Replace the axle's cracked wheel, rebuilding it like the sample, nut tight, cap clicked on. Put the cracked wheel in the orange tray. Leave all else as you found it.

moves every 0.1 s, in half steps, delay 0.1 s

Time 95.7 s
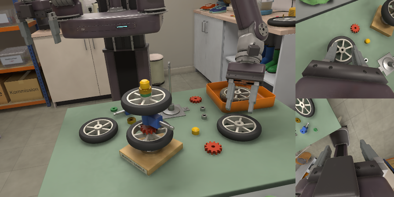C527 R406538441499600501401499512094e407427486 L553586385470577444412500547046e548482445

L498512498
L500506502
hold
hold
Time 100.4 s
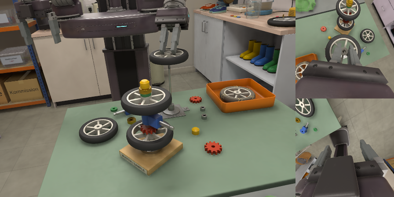C527 R406538442500600501401499512094e407427486 L509548416478577440406500535023e513439473

L500504500
L498506502
L498508502
L500510502
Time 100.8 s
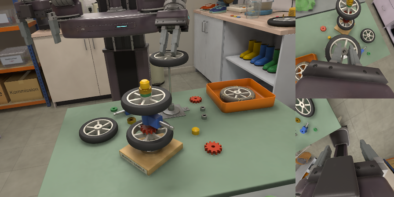C527 R406538441499600501401499512094e407427486 L509550416478577440406500535023e513440472

L500508502
hold
hold
hold
L500518502
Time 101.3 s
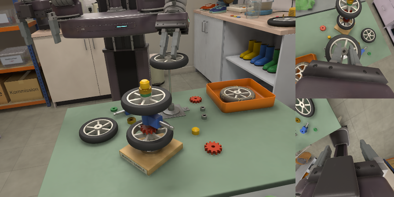C527 R406538441499600501401499512094e407427486 L509551416478577440406500535023e514441471

L500536502
L500526502
L500508502
hold
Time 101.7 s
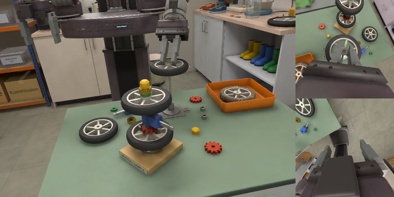C527 R406538441499600501401499512094e407427486 L509557416478577440406500535023e515445468

hold
L500516502
L500540502
L500564502
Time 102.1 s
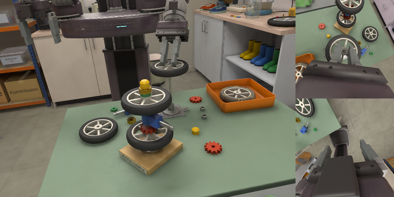C527 R406538442500600501401499512094e407427486 L508561416477577440406500535023e516449465

L502580500
L502586502
L500582502498498498500
L500564502
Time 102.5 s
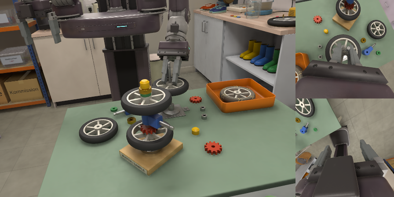C527 R406538442500600501401499512094e407427486 L509578416477576440406500535023e520466456

L500544502
L500526502
L500514502
hold
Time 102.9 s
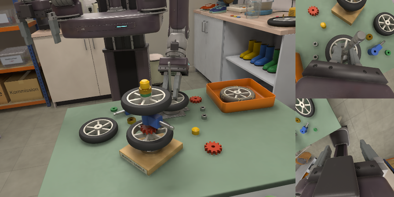C527 R406538441500600501401499512094e407427486 L509587416478576439406501534023e521473454

hold
hold
L500500502502500500533
L500498502
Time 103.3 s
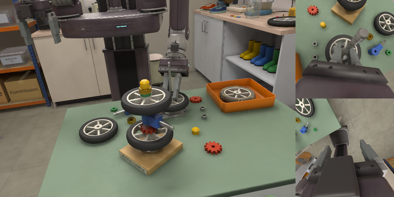C527 R406538442500600501401499512094e407427486 L509587416478576439406500534035e521473454

L500494502
L500490502
L499484504
L500470502
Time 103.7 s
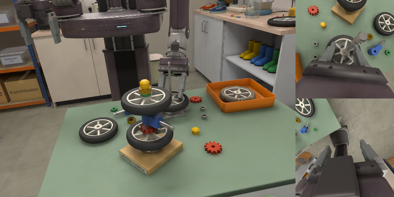C527 R406538441499600501401499512094e407427486 L509585416478577440406500534056e520471454

L500440500
L498412500
L501400494
L506398485
